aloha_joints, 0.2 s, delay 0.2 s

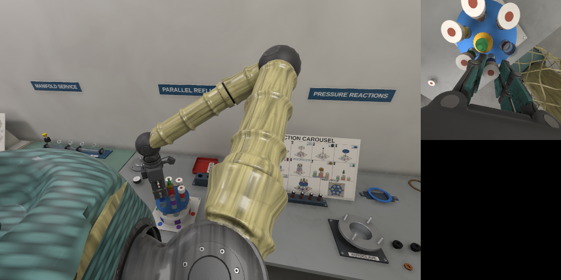R joints 112 24 57 128 -87 -60 -13, 513 10 188, 0 0 -100, -94 -35 0, 28. Torso joints 748. Base. Camera -48 -234 789, 84 4 -54, 3 -100 -4
[1.956, 0.420, 0.998, 2.232, -1.519, -1.044, -0.230, 0.25, 0.748, 0.000, 0.000, 0.000]

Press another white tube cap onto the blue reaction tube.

[1.945, 0.413, 0.985, 2.228, -1.537, -1.032, -0.221, 0.34, 0.748, 0.000, 0.000, 0.000]
